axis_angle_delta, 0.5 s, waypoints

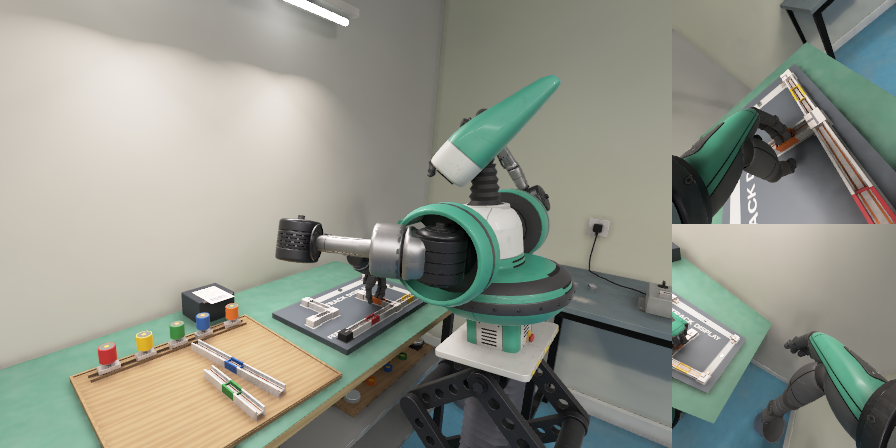R 328 -399 1266, 0 0 -100, 100 0 0, 96, tips 15 -12 123, 21 106 124, 4 106 125, -13 107 122, -28 104 102. L 398 -98 865, 0 -2 -100, 0 100 -2, 29, tips 14 -25 125, 24 -69 126, 6 -68 126, -10 -40 66, -22 -39 59. Base. Camera -231 833 1351, 64 -74 -21, -75 -66 3

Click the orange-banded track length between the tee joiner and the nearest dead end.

right position: 0.1 0.0 0.0
left position: -0.1 1.3 2.3; rotation: 0.98 0.17 0.04 1.5; gripper: 3.3; thumb: 0.1 0.2 0.0; index: 0.0 0.0 -0.1; middle: 0.1 -0.3 0.0; ring: 0.0 0.0 0.0; little: 0.0 0.0 0.0
base: 0.0 0.0 0.0
